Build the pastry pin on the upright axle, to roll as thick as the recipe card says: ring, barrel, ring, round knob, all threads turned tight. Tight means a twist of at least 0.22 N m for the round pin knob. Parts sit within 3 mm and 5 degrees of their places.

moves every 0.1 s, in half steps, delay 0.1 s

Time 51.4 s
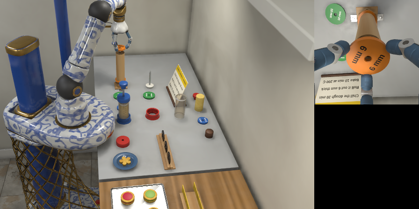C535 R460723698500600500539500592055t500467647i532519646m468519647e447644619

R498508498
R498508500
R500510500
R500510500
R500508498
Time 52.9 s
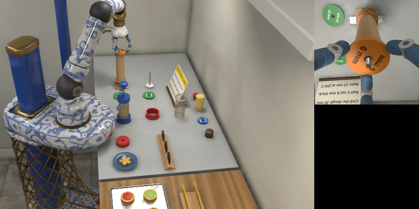C535 R460729698500600500539500592055t500467647i531519646m468519646e448645620

hold
R500500498
hold
Rt500502499i497498499m504498499
Rt500501500i499500500m501500500
Rt500499500i501500500m499500500
Rt500498500i501501500m499501500
R500494500t500498500i502501500m498501500
R500478500t500497500i502502500m498501500
R498464500t500495500i503502500m497502500
R498456498t500495500i502500500m498501500
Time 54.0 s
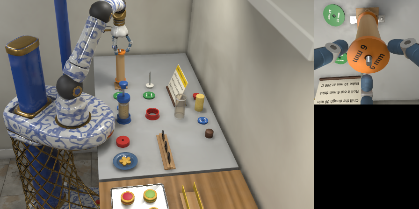C535 R460727698500600500539500592061t500464647i533520646m466520646e448645620

R500462500m499500500
R500480500m500499500
R500494500
hold
hold
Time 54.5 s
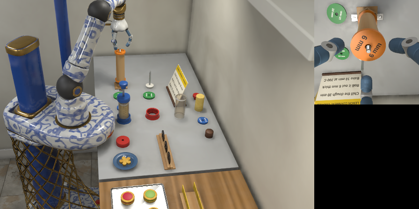C535 R460720698500600500539500592066t500459647i535521646m464520646e447644619

R517492484500498500500t500505500i496498500m504498500
R536484467500496500500
R557488448500490500500m504498500
R573498435500484500500t500504499i496497499m505498499
R581504428498482500500t500501500i499499500m502499500
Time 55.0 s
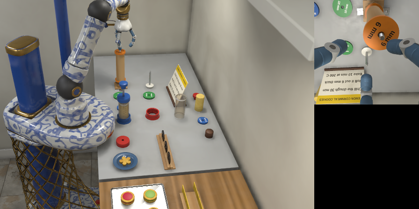C535 R467718691500600500536500593058t500464647i532519646m467519646e448642613

R581508424498480500500
R581514426500478500500
R583518426500476498500t500499500
R583520426498476498500
R581522426498474500500
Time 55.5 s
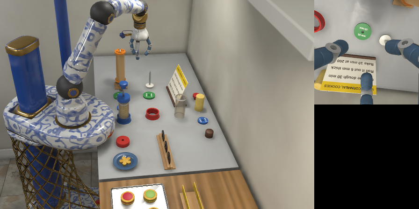C535 R489721671500600501516499599055t500465647i531518646m469518646e452639601

R581524428498474500500
R581526428498474500500
R581528428500472500500
R581530428500472498500
R579532428500472498500
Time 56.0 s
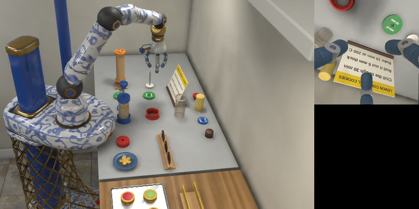C535 R512728652500600500491500600055t500464647i531518646m469518646e461641593

R576534429498472500500
R578536430498472500500
R578538430500472498500
R576538429500472498500
R576540431500474498500
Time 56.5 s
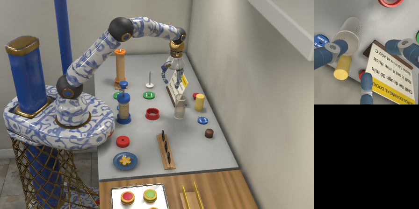C535 R534738632500600500465500594055t500464647i531518646m469518646e473649585

R576542433498474498500
R576544433498474498500
R574546433500476498500
R572550433500478498500
R571554435498478498500
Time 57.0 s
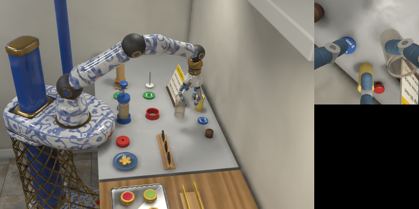C535 R555749614500600500443500582055t500464647i531518646m469518646e486663578

R571556437498480498500
R567560440500482500500
R559564447500484498500
R542558464498490498500
R526544480
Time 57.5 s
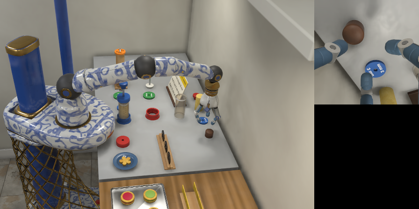C535 R573766597499600501428499570055t500464647i531518646m469518646e497685575

R511524494
hold
R500498500
hold
R500502500t500503500i498499500m502499500
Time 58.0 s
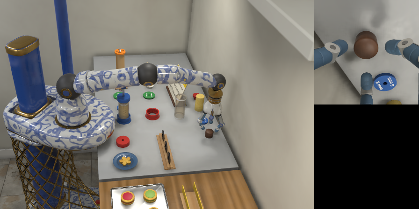C535 R576772594500600500427500569055t500464647i531518646m469518646e499692576

R500520502t500503499i497498499m503498499
R502540502502500500500t500505499i494497499m506497499
R502546502t500501500i499500500m501500500
R502538500t500503499i496498499m504498499
R500522500t500499501i502501501m498501501
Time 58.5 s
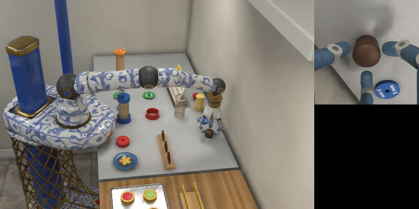C535 R577779595500600501427499569047t500468646i527516646m473516646e500696576

hold
hold
hold
Rt500505500i496497500m504497500
hold
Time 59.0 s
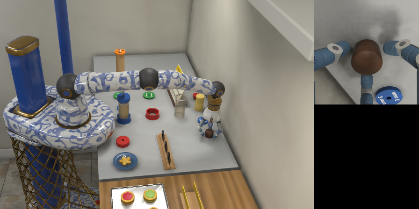C535 R577781595500600501427500569050t500467647i528517647m472517647e500698576

Rt500505500
Rt500505500i496498500m504498500
Rt500505500i496498500m504498500
Rt500505500i496498500m504498500
Rt500502499i498499499m501499499
Rt500507497i491495496m508495496
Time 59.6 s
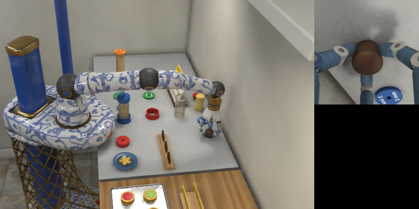C535 R577781595500600501427500569037t500475647i523514647m477513647e500698576

Rt500512494i484490492m516491492
Rt500516493i481488490m520489490
hold
Rm518490491
hold
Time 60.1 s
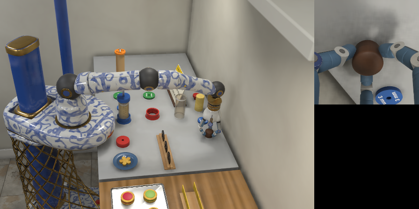C535 R577781595500600501427500569034t500476646i522513646m479512646e500698576

hold
R497476504
R491450507498498500500
R477430518498494500500
R464420533500488500500
R453418541502484500500
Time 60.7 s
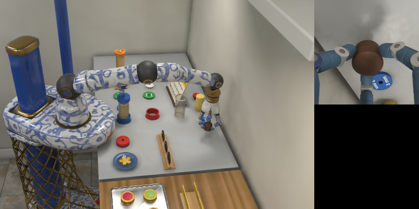C535 R574770598501600500425501566034t500476646i522513646m479512646e499689575

R446422548502482502500
R443426552500480502500
R440430555500480502500
R436432556500478502500
R436436556500478502500
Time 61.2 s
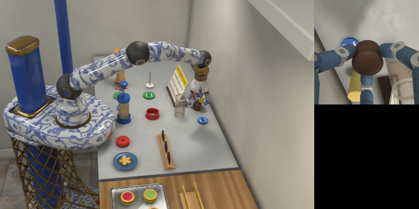C535 R558750611501600500415501552034t500476646i522513646m479512646e489668576

R436440558502478502500
R433442562502476500500
R431444562500476500500
R431444562500474502500
R431448562500474502500e470472511
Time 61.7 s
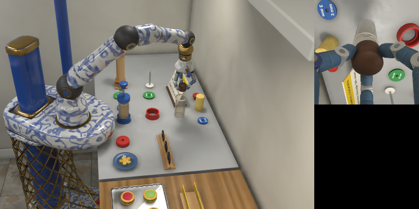C535 R540734627501600500405501532034t500476646i522513646m479512646e478653579

R431452562500476502500
R431454564502476502500
R429456565502474502500
R427458565500474502500
R427460565500476502500
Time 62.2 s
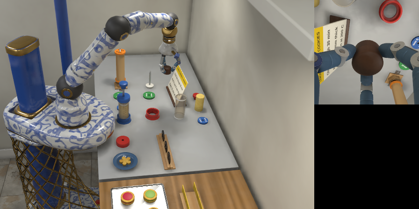C535 R520722644501600500400501508034t500476646i522513646m479512646e469646583

R427464565500476500500
R427466565500476500500
R426468567502476502500
R424470569502476502500
R424474569500476500500
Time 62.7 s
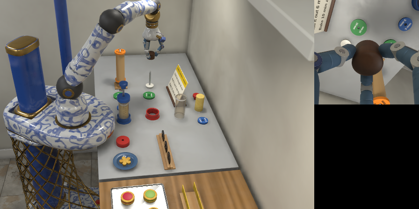C535 R500712662500600500401500486034t500476646i522513646m479512646e462642590

R422476568500478500500
R424480569500480502500
R424484569500480502500
R422488570502480500500
R422492570502482500500
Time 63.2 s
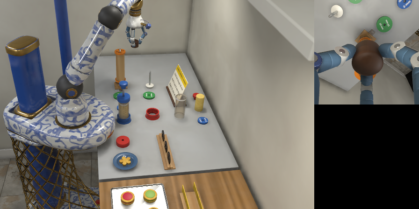C535 R479707681500600499406500465034t500476646i522513646m479512646e460643601

R424496567500484500500
R429500563500488500500
R444506548502492500500
R462510532
R483506516
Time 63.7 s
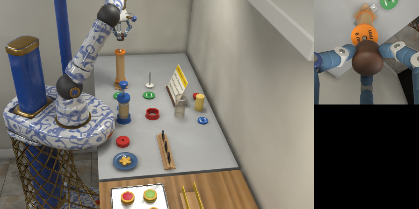C535 R460707697501600500411500455034t500476646i522513646m479512646e457647615

R495502505
hold
hold
R502514500
R504532501
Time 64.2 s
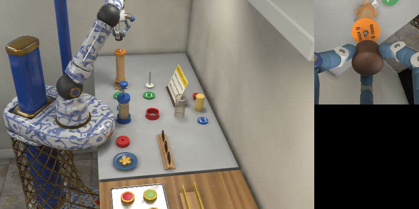C535 R459708698501600500411501455034t500476646i522513646m479512646e456648617

R506546501500500502500
R506550501
R504544501
R502532500
R500516498
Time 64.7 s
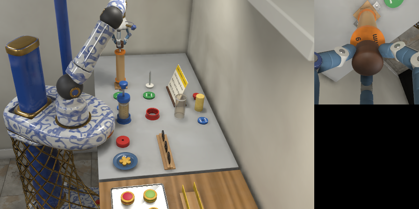C535 R460720699500600500411500455034t500476646i522513646m479512646e459650618

hold
hold
hold
hold
R498502502
R498504502
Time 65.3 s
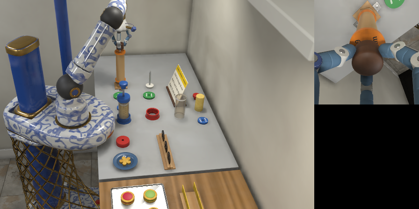C535 R460721699500600500411500455034t500476646i522513646m479512646e460650618

R500506500
R500506500
R500506500
R500508500
R500508500
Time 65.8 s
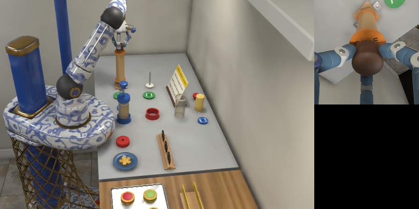C535 R460723699500600500411500455034t500476646i522513646m479512646e460651618

R500508500
R500508500
R500508500
R500498500
R500498500
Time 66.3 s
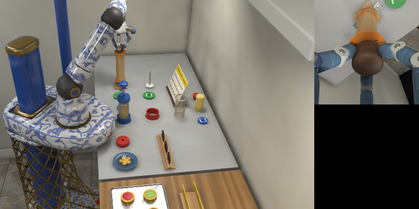C535 R460724699500600500411500455033t500476646i522513646m479512646e460651618

hold
hold
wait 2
R498500500500516500500t500521490i473484484m526487486
R498500500500536500500t500523489i471482482m528485484
R500500500500566500500m528485483
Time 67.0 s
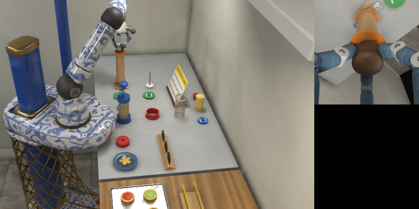C535 R460724699500600500409500459033t500476646i522513646m479513646e460651618

R500500500500592500500i470483482
R498500500500602500500i471484482m526485484
R500500500500606500500
R500500500500606500500
R500500500502606500500
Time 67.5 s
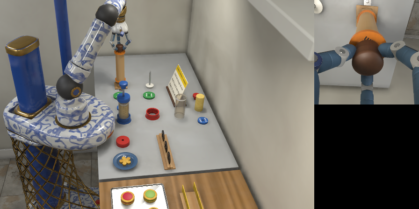C535 R460724699500600500408500539033t500476646i523512646m480513645e454648619

R500500500502606500500
R500500500500606500500
R500500500500606500500
R498500500502606500500
R500500500502606500500
